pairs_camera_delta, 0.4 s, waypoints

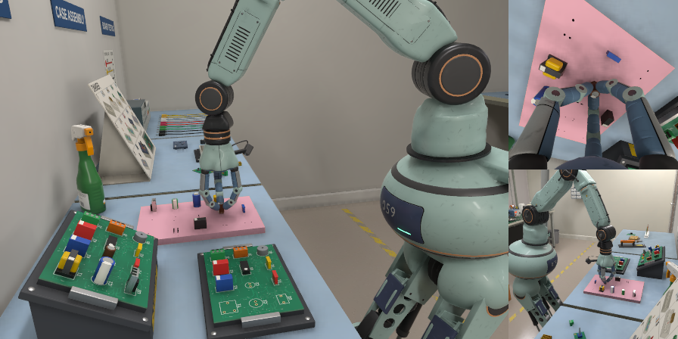R -79 80 931, 2 95 30, 19 29 -94, 7, tips 0 -9 145, 11 7 146, -11 7 146. Base. Camera 400, -3 -95 -31

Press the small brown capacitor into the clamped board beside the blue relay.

position x=+5 y=-33 z=-37 rotation rx=+0.2 ry=+8.0 rz=+2.7 grip=+31 thumb thumb_x=+0 thumb_y=+31 thumb_z=-24 index index_x=-37 index_y=-22 index_z=-37 middle middle_x=+37 middle_y=-22 middle_z=-37 | base forward=+0 left=+1 turn_left=+0.0
